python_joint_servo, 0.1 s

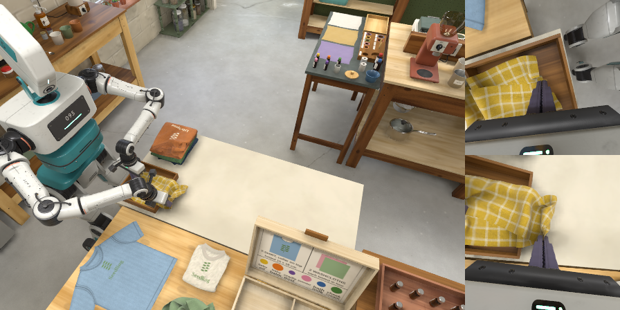R joints 76 25 -87 74 -93 64 -44, 572 -51 843, 13 34 -93, 99 0 14, 2. L joints 77 17 -95 105 -105 81 -10, 367 1 821, 0 -5 -100, -99 16 -1, 2. Torso joints 362. Base. Camera 1103 -588 2018, -24 60 -76, 93 37 0
right.servo_j([1.334, 0.437, -1.522, 1.300, -1.628, 1.115, -0.760])
right.gripper.move(0.002)
left.servo_j([1.336, 0.296, -1.665, 1.830, -1.831, 1.422, -0.175])
left.gripper.move(0.002)
torso.move(0.362)
base.move(0.000, 0.000, 0.000)

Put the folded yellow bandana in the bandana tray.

right.gripper.move(0.003)
left.servo_j([1.337, 0.296, -1.664, 1.832, -1.829, 1.423, -0.174])
left.gripper.move(0.003)
